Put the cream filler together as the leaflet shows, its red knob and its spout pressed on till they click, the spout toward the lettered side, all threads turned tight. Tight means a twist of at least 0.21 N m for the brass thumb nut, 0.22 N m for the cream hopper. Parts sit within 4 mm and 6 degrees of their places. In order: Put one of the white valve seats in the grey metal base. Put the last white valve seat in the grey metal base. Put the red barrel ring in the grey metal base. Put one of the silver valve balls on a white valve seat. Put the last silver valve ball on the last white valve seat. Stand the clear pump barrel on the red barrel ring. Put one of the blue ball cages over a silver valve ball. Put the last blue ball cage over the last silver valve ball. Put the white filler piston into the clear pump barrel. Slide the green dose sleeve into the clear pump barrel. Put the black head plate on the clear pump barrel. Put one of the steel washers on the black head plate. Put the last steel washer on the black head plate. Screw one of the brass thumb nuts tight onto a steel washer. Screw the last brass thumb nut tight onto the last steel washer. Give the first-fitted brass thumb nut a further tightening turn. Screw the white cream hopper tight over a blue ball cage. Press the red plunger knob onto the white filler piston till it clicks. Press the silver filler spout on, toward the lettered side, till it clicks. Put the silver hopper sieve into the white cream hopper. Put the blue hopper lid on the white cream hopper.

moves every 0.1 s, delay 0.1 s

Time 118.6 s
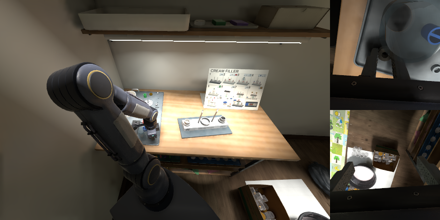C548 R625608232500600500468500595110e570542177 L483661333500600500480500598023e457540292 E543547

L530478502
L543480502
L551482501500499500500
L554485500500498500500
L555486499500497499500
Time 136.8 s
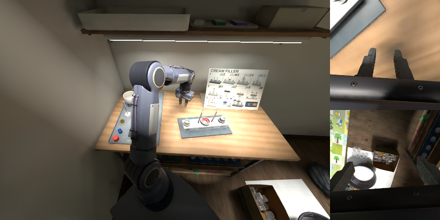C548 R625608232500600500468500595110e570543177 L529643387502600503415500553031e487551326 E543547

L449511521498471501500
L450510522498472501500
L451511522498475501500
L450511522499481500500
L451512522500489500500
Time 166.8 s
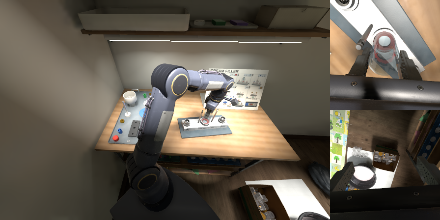C548 R625608232500600500468500595110e569543177 L570635355500600500436500423049e506550318 E543547

L499504500
L499503500
hold
hold
L498499499500500500508
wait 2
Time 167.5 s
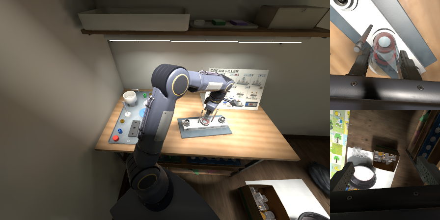C548 R625608232500600500468500595110e569543177 L569636355500600500436500423049e506551318 E543547

hold
hold
hold
L500500500
hold
hold
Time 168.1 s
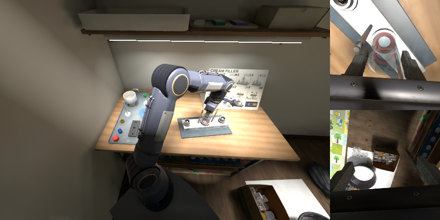C548 R625608232500600500468500595110e569543177 L570636355500600499436500423057e506551318 E543547

hold
L499490499
L498480499
L495476500
L488478501
L475487502
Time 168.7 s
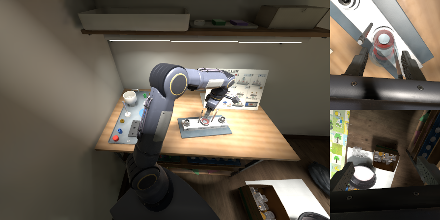C548 R625608232500600500468500595110e569543177 L568629355500600500436500423057e503549316 E543547

L461495502500501500486
L451502503500502500500
L446505503500502500500
L443507503500502500500
L443508503500503501500
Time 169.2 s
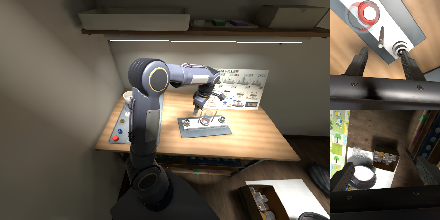C548 R625608232500600500468500595110e570543177 L546628357500600500435500424047e485543312 E543547

L444509503500503501500
L445510501500503500500
L444510500
L445511497500502500500
L447512493500503500500
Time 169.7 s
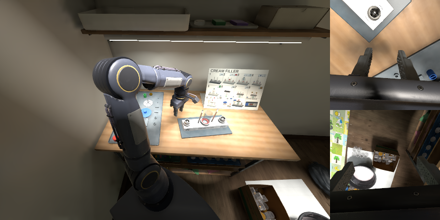C548 R625608232500600500468500595110e570542177 L518634358500600500431500427043e469541305 E543547

L447514488500503500500
L447516486500503501500
L449518486500503501500
L449519487500503500500
L450519487500502500500
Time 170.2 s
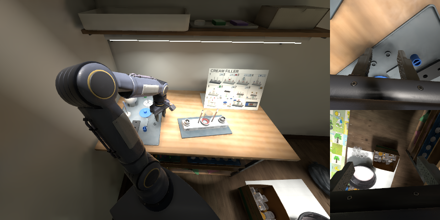C548 R625608232500600500468500595110e570542177 L491642353500600500427500432043e458540295 E543547

L452519488500502500500
L459519491
L470517494
L480514495500500501500
L491507498
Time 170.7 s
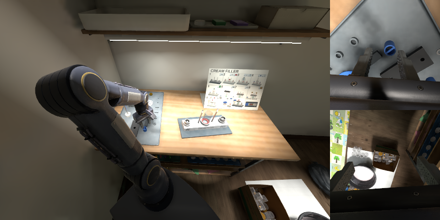C548 R625608232500600500468500595110e570542177 L470652348501600500426500433043e457540293 E543547

hold
hold
hold
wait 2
L501500500
hold
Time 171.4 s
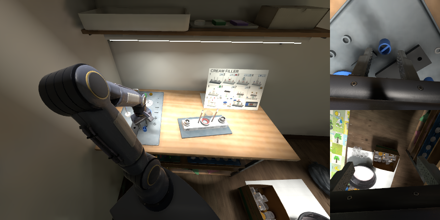C548 R625608232500600500468500595110e570543177 L469653348500600500426500433043e457540293 E543547

hold
hold
L500504499
L500508499
L500512499
L500513500
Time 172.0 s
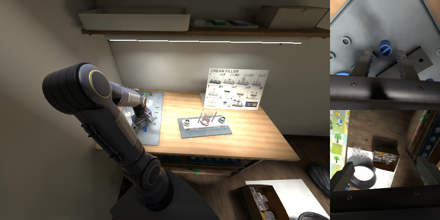C548 R625608232500600500468500595110e570543177 L469656348500600500426500433043e459540296 E543547

L500510500
L500506500
L500503499
hold
hold
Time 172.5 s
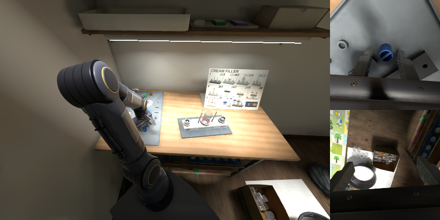C548 R625608232500600500468500595110e570543177 L469660348500600500425500433043e461541299 E543547

L499499500500500500479
hold
hold
hold
hold
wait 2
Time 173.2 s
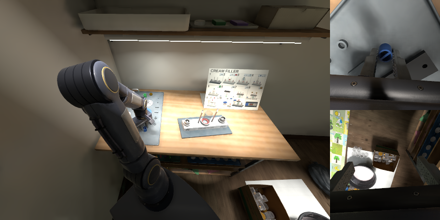C548 R625608232500600500468500595110e570543177 L469660348500600500426500433024e461541299 E543547

L500500499
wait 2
L500492500
L502483500
L512474500
L524472500500501500500
L535472500500502500500
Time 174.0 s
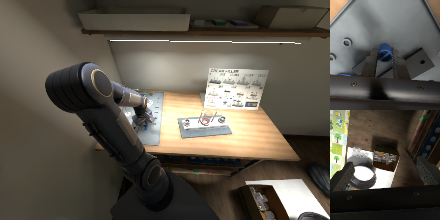C548 R625608232500600500468500595110e570542177 L473652348500600500425500433024e457540292 E543547

L542475501500502500500
L547479503500503500500
L548484503500503500500
L550488504
L551491504500502499500
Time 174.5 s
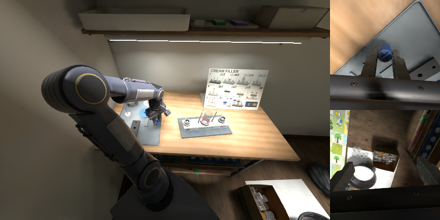C548 R625608232500600500468500595110e570543177 L495641349499600500423500437024e459540296 E543547

L550493504500503499500
L550494504500503499500
L550494504500503500500
L550495504
L548496504500502499500
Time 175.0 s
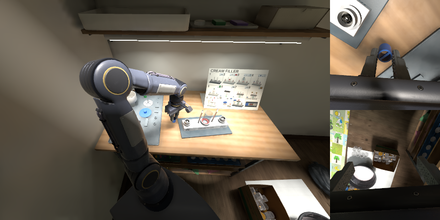C548 R625608232500600500468500595110e570543177 L522638351499600500420500440024e473541307 E543547

L541498503500502499500
L531501503
L518503502
L507502500
L502501499
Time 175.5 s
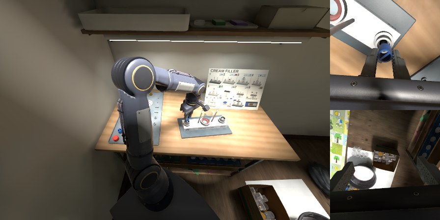C548 R625608232500600500468500595110e569543177 L539638353500600500419500442024e482543312 E543547

hold
L499500500
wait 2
L498499499
hold
L498499500
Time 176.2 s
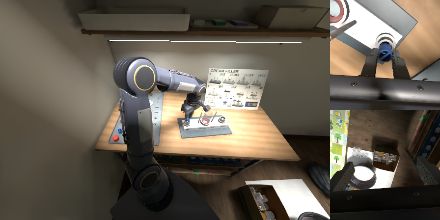C548 R625608232500600500468500595110e570543177 L539638353500600500419500442024e482543312 E543547

hold
hold
hold
L499501499
L499503499
L499505499
